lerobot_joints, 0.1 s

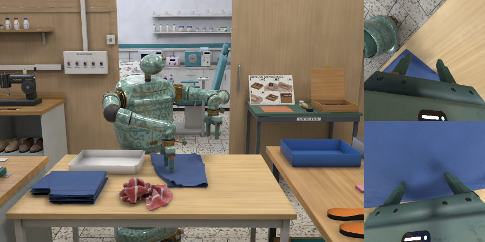R joints 102 34 -106 90 -116 87 -36, 551 -178 819, 1 0 -100, 92 -38 1, 100. L joints 99 32 -82 93 128 -118 6, 540 143 931, 0 -1 -100, 100 -8 0, 65. Torso joints 240. Base. Camera 2015 -1264 1490, -76 61 -23, 63 78 -1
{"right_j1.pos": 102.1, "right_j2.pos": 33.7, "right_j3.pos": -106.3, "right_j4.pos": 90.1, "right_j5.pos": -116.0, "right_j6.pos": 87.2, "right_j7.pos": -36.5, "right_grip.pos": 91, "left_j1.pos": 99.3, "left_j2.pos": 32.0, "left_j3.pos": -81.9, "left_j4.pos": 93.3, "left_j5.pos": 128.2, "left_j6.pos": -118.3, "left_j7.pos": 6.4, "left_grip.pos": 59, "t1.pos": 239.9, "forward.pos": 0.0, "left.pos": 0.0, "turn_left.pos": 0.0}

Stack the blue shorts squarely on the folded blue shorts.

{"right_j1.pos": 102.1, "right_j2.pos": 33.7, "right_j3.pos": -106.3, "right_j4.pos": 90.1, "right_j5.pos": -116.1, "right_j6.pos": 87.2, "right_j7.pos": -36.5, "right_grip.pos": 91, "left_j1.pos": 99.3, "left_j2.pos": 32.0, "left_j3.pos": -81.9, "left_j4.pos": 93.4, "left_j5.pos": 128.2, "left_j6.pos": -118.3, "left_j7.pos": 6.4, "left_grip.pos": 59, "t1.pos": 239.9, "forward.pos": -0.1, "left.pos": -0.1, "turn_left.pos": 0.0}
